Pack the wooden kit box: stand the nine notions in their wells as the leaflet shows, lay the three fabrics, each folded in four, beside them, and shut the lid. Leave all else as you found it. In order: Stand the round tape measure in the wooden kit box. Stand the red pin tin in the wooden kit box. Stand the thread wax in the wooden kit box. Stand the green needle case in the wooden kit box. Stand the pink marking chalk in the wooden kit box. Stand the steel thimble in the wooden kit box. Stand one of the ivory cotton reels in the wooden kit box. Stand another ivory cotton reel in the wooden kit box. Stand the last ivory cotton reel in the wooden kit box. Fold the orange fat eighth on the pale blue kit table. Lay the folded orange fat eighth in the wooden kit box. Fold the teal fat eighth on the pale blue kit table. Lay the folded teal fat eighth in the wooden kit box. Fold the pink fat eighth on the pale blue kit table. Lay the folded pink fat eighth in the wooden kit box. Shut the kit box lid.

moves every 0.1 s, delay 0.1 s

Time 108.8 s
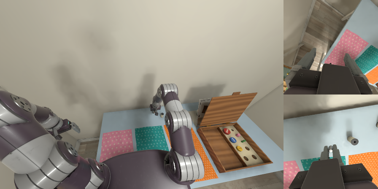C546 R537704382497599512598500518016e539588340 L388652305500600500589500546094e422543275

R550495474495502499500
R550495473496502499500
R550496472496502499500
R548496471496501498500
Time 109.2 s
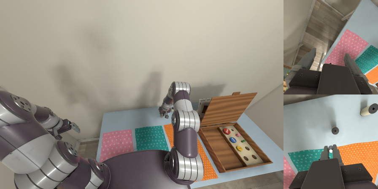C546 R558703371498600507599501515016e552584337 L388652306500600500589500546094e422543275

R547496470496501498500
R546496469
R546497468
R545498466
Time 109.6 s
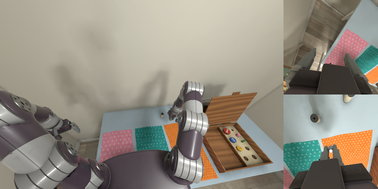C546 R577702359500600504599500514016e566581332 L388652306500600500589500546094e422543275

R544498466
R543498465
R542498464
R542498464
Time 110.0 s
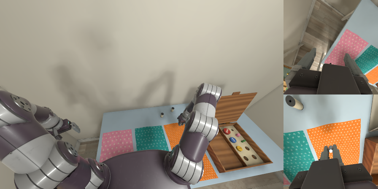C546 R594701345500600504599500514016e580579324 L388652306500600500589500546094e422543275

R543498466499500500500
R545498468
R548499475501500500500
R551500482502500500500
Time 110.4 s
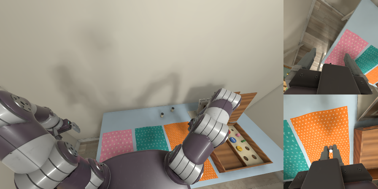C546 R613701334499600505599500515016e593579314 L387652306500600500589500546094e422543275

R554500490504501500500
R554500497505501500500
R554500503506500500500
R554500506506500500500
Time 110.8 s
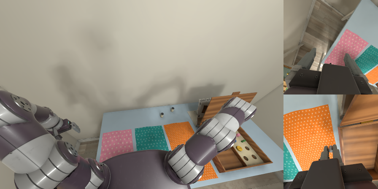C546 R635701333498599512599501514016e603586306 L387652306500600500589500546094e422543276

R550500507506500500500
R545500507506500500500
R535500506505500500500
R527499504
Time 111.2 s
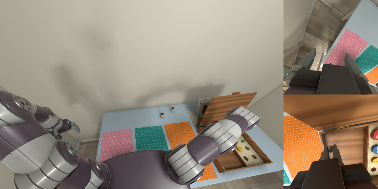C546 R651701336496598518599501515016e610596302 L387652306500600500589500546094e422543275

R515499501502501499500
hold
hold
R499498500
